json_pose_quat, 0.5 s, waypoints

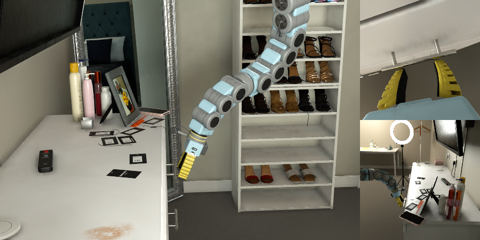R 484 91 70, 41 0 -91, 0 -100 0, 65. Base. Camera 527 1679 708, -3 -96 -27, -100 3 -2
{"arm": {"position": [0.484, 0.091, 0.070], "rotation": [0.002, 0.978, 0.000, 0.208], "gripper": 0.065}, "base": [0.000, 0.000, 0.000]}

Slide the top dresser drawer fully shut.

{"arm": {"position": [0.425, 0.091, 0.084], "rotation": [0.002, 0.978, 0.000, 0.209], "gripper": 0.092}}
